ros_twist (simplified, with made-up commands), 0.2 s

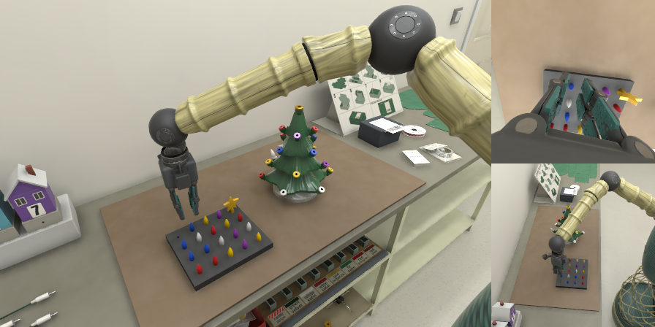R 729 265 960, 0 0 -100, -7 -100 0, 25. Base. Camera 126 377 1466, 76 -37 -54, -47 -88 -5

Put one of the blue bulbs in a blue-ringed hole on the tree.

twist: {linear: {x: 0.000, y: -0.001, z: -0.129}, angular: {x: 0.00, y: 0.00, z: 0.00}}
gripper: {position: 0.025}
cmd_vel: {linear: {x: 0.000, y: 0.000}, angular: {z: 0.00}}
